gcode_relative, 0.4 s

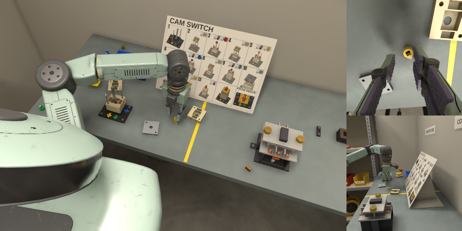R 651 -151 52, 0 1 -100, -28 -96 -1, 30. Base. Camera 24 -224 885, 59 7 -80, 16 -99 2

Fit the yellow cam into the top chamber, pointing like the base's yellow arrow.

G91 G1 X0.4 Y-4.0 Z-5.3
